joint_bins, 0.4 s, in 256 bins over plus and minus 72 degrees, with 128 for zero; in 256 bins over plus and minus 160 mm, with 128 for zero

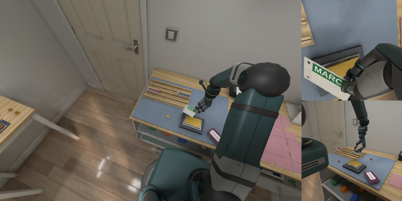R joints -8 44 99 54 61, 485 94 155, -58 45 -68, 29 -66 -69, 0, tips 16 41 124, 21 53 125, 4 52 125. Torso joints 756. Base. Head 26 57. Camera 3 204 875, 48 24 -84, 44 -90 0

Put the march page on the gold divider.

135 143 107 153 104 0 128 128 128 128 128 128 128 128 128 128 128 128 128 128 128
